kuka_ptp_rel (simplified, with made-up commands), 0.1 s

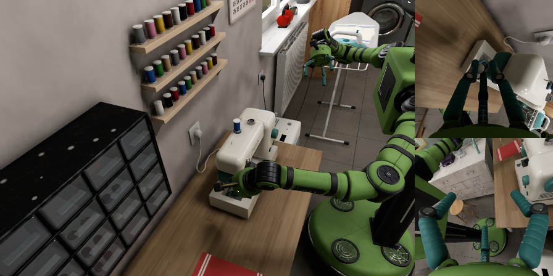R joints 51 56 -29 128 123 -66 142, 353 -62 374, -6 91 -41, 99 11 10, 102. L joints 64 65 -49 61 98 -67 -131, 608 477 221, 57 -31 -76, 67 -36 65, 24. Torso joints 712. Camera 427 1023 913, 31 -71 -63, -94 -32 -11

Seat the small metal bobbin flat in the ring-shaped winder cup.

L: PTP_REL {A1 2.84, A2 -0.59, A3 -0.03, A4 1.56, A5 -1.74, A6 -3.12, A7 2.73}
L: GRIP(20.9)
